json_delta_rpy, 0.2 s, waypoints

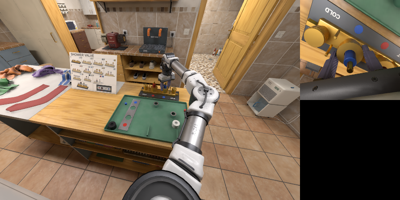R 900 69 932, 1 0 -100, -72 70 -1, 52. Base. Camera 251 21 1380, 72 19 -67, 25 -97 0

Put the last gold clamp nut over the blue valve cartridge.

{"arm": {"position": {"x": -0.4, "y": 0.2, "z": -0.8}, "rotation": {"roll": -0.4, "pitch": -0.5, "yaw": 0.3}, "grip": 0.61}, "base": {"forward": 0.1, "left": 0.0, "turn_left": 0.0}}
